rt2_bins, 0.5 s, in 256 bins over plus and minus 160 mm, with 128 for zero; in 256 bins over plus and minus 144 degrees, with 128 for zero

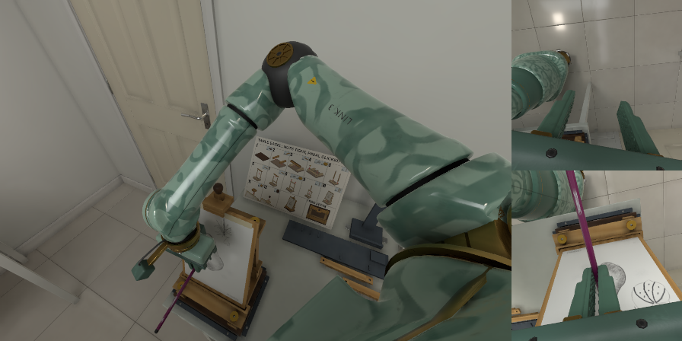R 352 -54 278, -1 0 -100, 85 52 -1, 6. L 355 401 368, -1 0 -100, 98 18 -1, 54. Base. Head -35 42. Camera 98 -48 769, 61 -43 -67, -57 -82 0

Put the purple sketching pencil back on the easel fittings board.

0 76 97 111 128 128 139 254 128 128 128 128 128 128 129 128 128 128 128 128
